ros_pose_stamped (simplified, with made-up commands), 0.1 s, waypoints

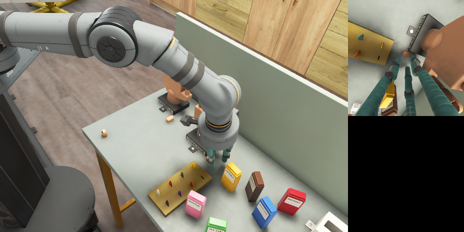R 729 -44 34, 13 18 -97, -42 90 11, 31. Base. Camera 625 -529 682, -5 70 -71, 99 11 4
pose: {position: {x: 0.7289, y: -0.0438, z: 0.0336}, orientation: {x: -0.212, y: 0.971, z: 0.076, w: 0.086}}
gripper: {position: 0.0314}
base: {forward: 0.0000, left: 0.0000, turn_left: 0.000}

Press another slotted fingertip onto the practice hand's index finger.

pose: {position: {x: 0.7290, y: -0.0437, z: 0.0337}, orientation: {x: -0.214, y: 0.970, z: 0.075, w: 0.087}}
